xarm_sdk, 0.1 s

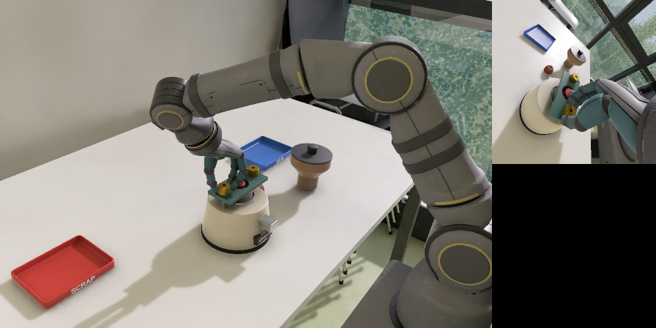R 471 37 874, 1 0 -100, -31 -95 0, 22, tips 13 22 104, 20 57 105, 5 56 105. Base. Camera 27 594 1334, 50 -70 -50, -79 -61 6
arm.set_servo_cartesian([471.4, 37.3, 874.2, -180.0, -0.3, -18.3])
arm.set_gripper_position(233)
arm.move_thumb(12.9, 21.7, 104.3)
arm.move_index(20.5, 57.1, 105.4)
arm.move_middle(5.2, 55.7, 105.3)
base.move(0.0, 0.0, 0.0)

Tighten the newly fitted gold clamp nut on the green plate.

arm.set_servo_cartesian([470.5, 37.4, 874.9, -180.0, -0.3, 14.2])
arm.set_gripper_position(326)
arm.move_thumb(12.5, 17.5, 104.2)
arm.move_index(20.4, 61.2, 105.5)
arm.move_middle(5.2, 61.3, 105.5)
